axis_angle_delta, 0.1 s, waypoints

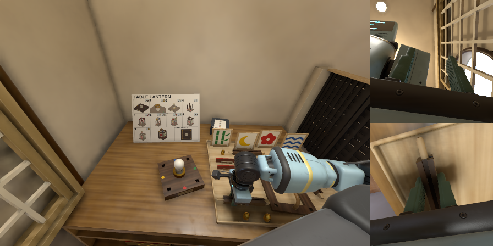R 311 -293 890, 0 -1 -100, 94 -35 1, 21. L 125 262 1055, 40 4 92, 12 99 -10, 52. Base. Camera 106 -27 1453, 78 -25 -57, -30 -95 0

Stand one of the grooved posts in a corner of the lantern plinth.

right position: 0.3 1.0 1.5; rotation: 0.02 0.69 0.73 0.5; gripper: 0.0
left position: 1.1 0.2 1.5; rotation: -0.14 -0.79 -0.60 13.2
base: 0.0 0.0 0.0
